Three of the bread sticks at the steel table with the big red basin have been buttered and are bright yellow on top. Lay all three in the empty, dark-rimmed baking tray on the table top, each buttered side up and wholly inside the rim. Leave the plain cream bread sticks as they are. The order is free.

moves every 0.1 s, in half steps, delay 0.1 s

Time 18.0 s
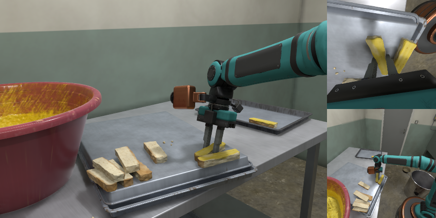C515 R533592458481596480571499430025

R502476498
R502456498
R502436498
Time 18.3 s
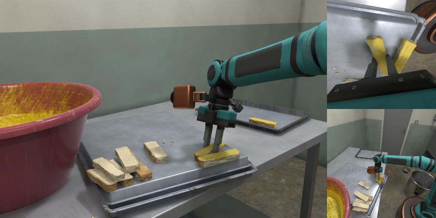C515 R533590458481596480571499430025

R503430496
R502444498
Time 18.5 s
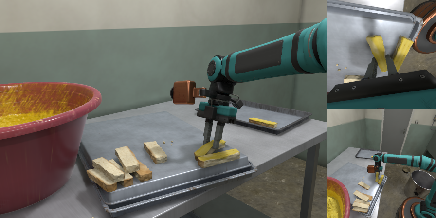C515 R533586458481596480571499430025

R501466496
R500484498
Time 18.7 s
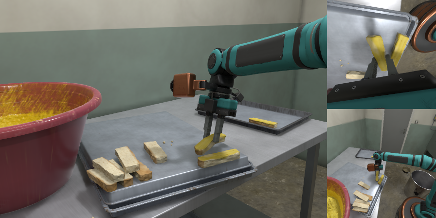C515 R533581458481596480571499430025

hold
hold
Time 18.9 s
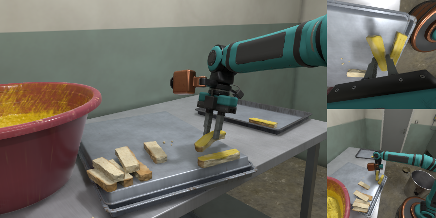C515 R533580458481596480571499430025

hold
R514496514502502500500
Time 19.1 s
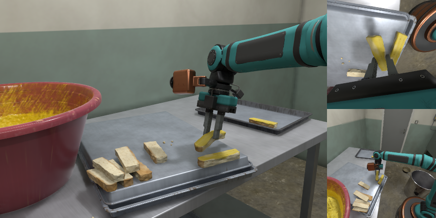C515 R533580458481596480571499430025

R529496533502506500500
R551498561500516500500
